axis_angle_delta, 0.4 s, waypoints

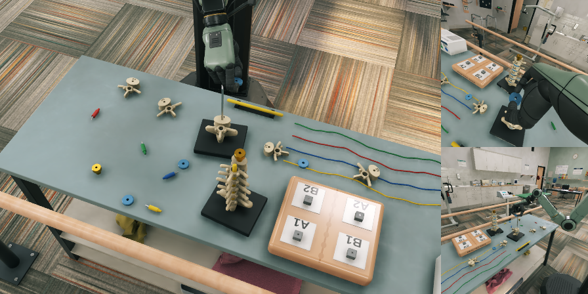R 624 169 253, 3 34 -94, 100 0 4, 13, tips 23 33 129, 23 77 131, 8 54 76, -14 52 67. Base. Camera 1452 271 1097, -58 -10 -81, -18 98 1

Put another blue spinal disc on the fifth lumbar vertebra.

position: 0.5 -3.8 0.9; rotation: 0.01 0.25 -0.97 0.4; gripper: 0.0; thumb: 0.0 0.6 -0.4; index: 0.1 -0.7 -0.3; middle: 0.0 0.0 0.0; ring: 0.0 0.0 0.0
